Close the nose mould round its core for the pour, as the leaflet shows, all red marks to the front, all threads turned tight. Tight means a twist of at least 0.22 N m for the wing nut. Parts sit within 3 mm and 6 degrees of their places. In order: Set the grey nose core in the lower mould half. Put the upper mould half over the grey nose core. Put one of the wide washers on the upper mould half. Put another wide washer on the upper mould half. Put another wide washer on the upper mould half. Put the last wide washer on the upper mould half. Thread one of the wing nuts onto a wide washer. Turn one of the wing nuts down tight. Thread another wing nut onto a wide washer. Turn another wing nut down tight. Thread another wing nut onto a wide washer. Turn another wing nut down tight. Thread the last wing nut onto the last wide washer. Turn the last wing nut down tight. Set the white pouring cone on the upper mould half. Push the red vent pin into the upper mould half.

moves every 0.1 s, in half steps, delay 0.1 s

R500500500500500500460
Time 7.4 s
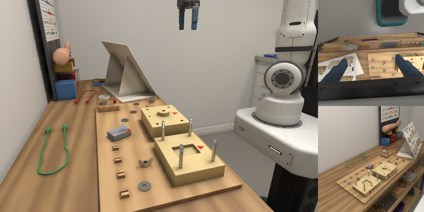C521 R532500484499600500531501405110e606437428

R492508486500498500460
R477522467500496500460
R464536447500494500460
R456546435500492500468
R452550427500490500500
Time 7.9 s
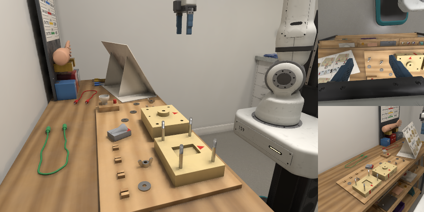C521 R526505476500600501535501406077e605437427

R448552426500490500500
R448552426498490500500
R450552426498492500500
R450550426500492502500
R450552424500490502500
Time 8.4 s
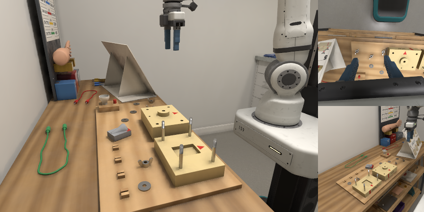C521 R512519456500600501543500410058e599438428

R448552426498490500500
R448552426498490500500
R448552426498490500500
R448552426500490502500
R448552426500492502500
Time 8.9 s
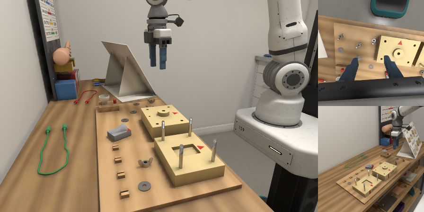C521 R499534436500600500551500414058e586440427

R448552426498492500500
R448552426498490500500
R448552426500490500500
R450552426500490502500
R448552426498490502500
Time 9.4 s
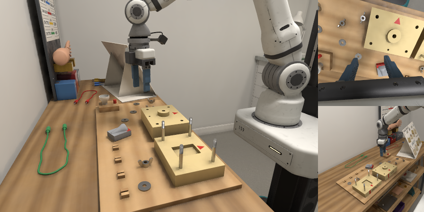C521 R485548416501600501558500419058e568446422

R448552428498492500500
R450550428498492500500
R456544435500492502500
R466534449500494502500
R479522471498496500500
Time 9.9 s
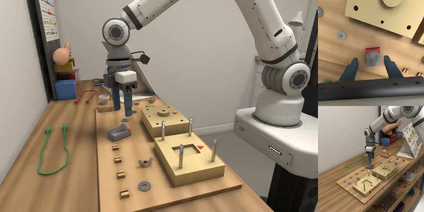C521 R472561397500600501564500423058e552456413

R492508488
hold
hold
R500504500
R500520500
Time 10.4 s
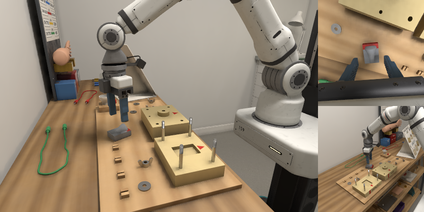C521 R470563394500600500565500424058e549459411

R500536496
R498544496502498502500
R498544498
R500534500500500500500
R502524500
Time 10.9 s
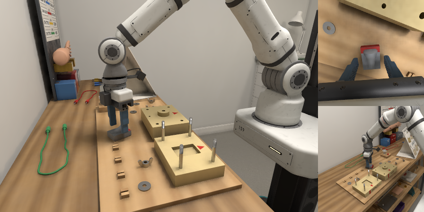C521 R469573394500600501566500425058e545462410

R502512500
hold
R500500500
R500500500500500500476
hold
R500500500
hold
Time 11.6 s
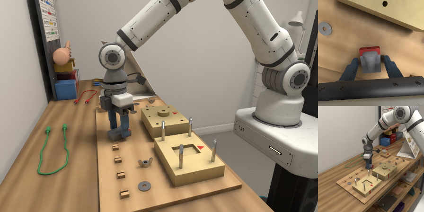C521 R470575394500600500566500424054e544463410

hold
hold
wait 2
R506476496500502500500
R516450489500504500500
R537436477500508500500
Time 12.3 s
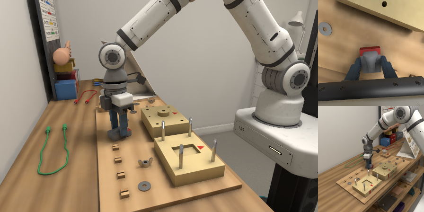C521 R470574393500600500565500424043e545462410

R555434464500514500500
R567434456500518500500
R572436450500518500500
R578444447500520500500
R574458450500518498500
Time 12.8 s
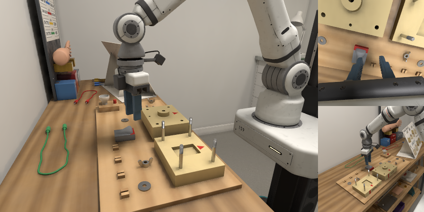C521 R484556383499600500555501416034e561451408

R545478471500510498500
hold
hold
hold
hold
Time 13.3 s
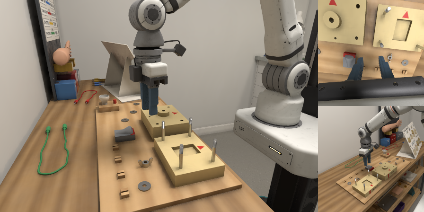C521 R494551377500600500548500412034e570447408

R498486502500502500524
R492476506
R482486513500506500500
R473510519500510500500
R457532527500514500500
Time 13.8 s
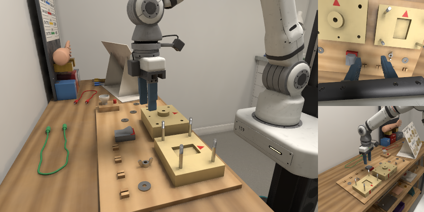C521 R493548378500600500546500411049e569447409

R447544536500518500500
R441550540500522500500
R441548540500522502500
R451540534500518502500
R465528525500512502500
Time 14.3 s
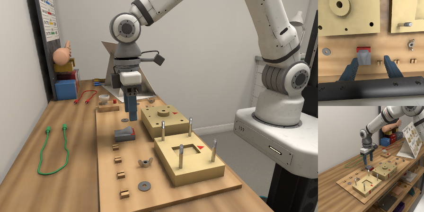C521 R479559387500600500530500405058e556454409

R482514513500506500500
R496504504500502500500
hold
hold
R500520500
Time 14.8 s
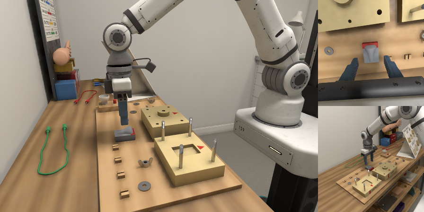C521 R474563391500600500524500403058e552457410

R500538500
R500548500
R500542500
R502534500
R502524500
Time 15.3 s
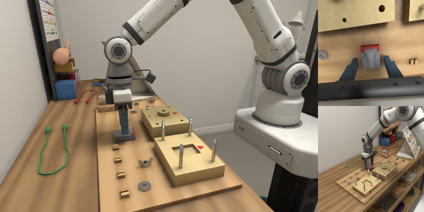C521 R474572391500600500524500403058e548460409

R500512500
hold
hold
R502500500500500500476
hold
R500500500
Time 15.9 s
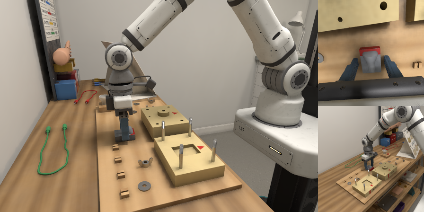C521 R474575391500600500524500403058e547461409

hold
hold
hold
hold
hold
R504474498
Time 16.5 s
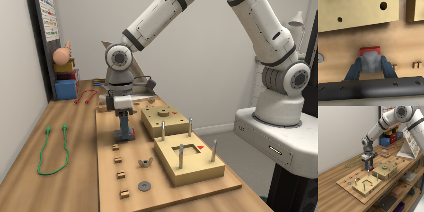C521 R474575391500600500524500403043e547461409

R512448492
R531432479
R549430468500498500500
R561428458
R569430454500498500500
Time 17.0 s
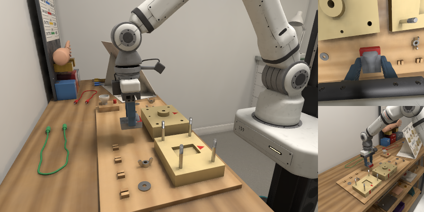C521 R482561386500600500525500403043e556454409

R574442450500498500500
R576458448
R569478454500498498500
R557492462
R557506462500498498500
